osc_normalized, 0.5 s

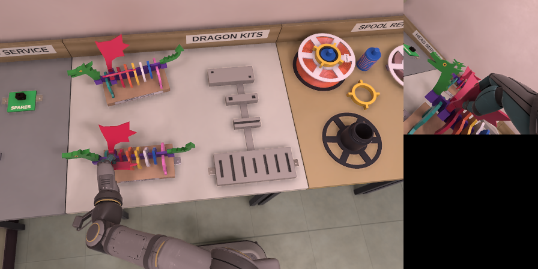R 456 338 154, 53 0 -85, 85 0 53, 0, tips 11 34 104, 17 46 105, 3 46 104. Base. Camera 213 139 981, 35 -6 -93, -11 -99 3

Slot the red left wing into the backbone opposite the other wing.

[-0.018, 0.004, 0.051, 0.000, 0.000, 0.000, 0.87, -0.006, -0.108, 0.037, 0.002, 0.082, 0.026, -0.003, 0.054, 0.018, 0.000, 0.000, 0.000]
